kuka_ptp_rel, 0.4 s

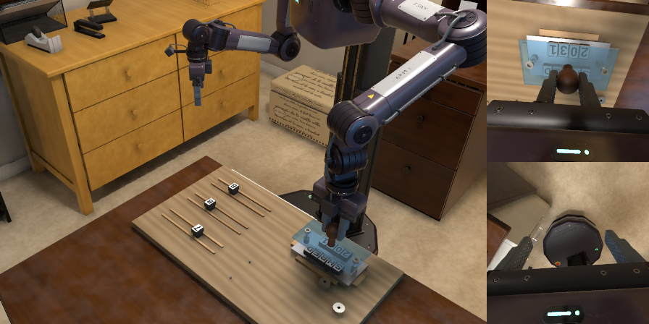R joints -1 0 -12 114 -2 -112 33, 418 -146 892, 0 0 -100, -34 -94 0, 110. L joints 65 98 -90 95 -64 1 114, 308 563 884, 0 0 -100, -44 90 0, 31. Torso joints 782. Base. Camera 778 1218 1656, -28 -75 -60, -94 35 1

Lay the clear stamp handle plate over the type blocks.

R: PTP_REL {A1 -0.01, A2 0.02, A3 -0.05, A4 0.03, A5 0.01, A6 -0.01, A7 0.04}
L: PTP_REL {A1 -0.14, A2 -0.03, A3 -0.22, A4 0.06, A5 0.32, A6 -0.02, A7 0.22}
L: GRIP(20.9)
